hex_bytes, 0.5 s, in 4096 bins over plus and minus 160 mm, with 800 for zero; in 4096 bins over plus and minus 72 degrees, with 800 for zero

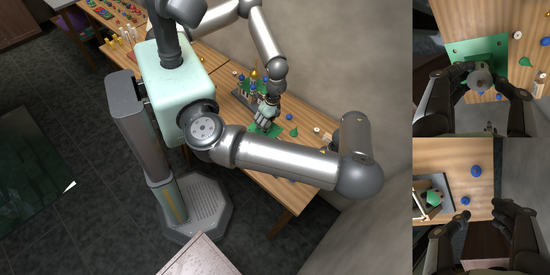R 429 894 435, 0 100 1, 67 0 -74, 39, tips 0 -29 145, 23 27 147, 0 28 147, -23 27 146. L 230 852 652, 0 100 1, 86 0 51, 37, tips 0 26 145, 23 -21 146, 0 -29 147, -23 -20 146. Base. Camera 1865, -4 82 56, 100 5 0

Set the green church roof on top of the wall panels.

800800800800800800AFF8008008008008008008008008008008008005218DE9798037FE842D3A8007F68028008008008008017FE8007F3802800800800
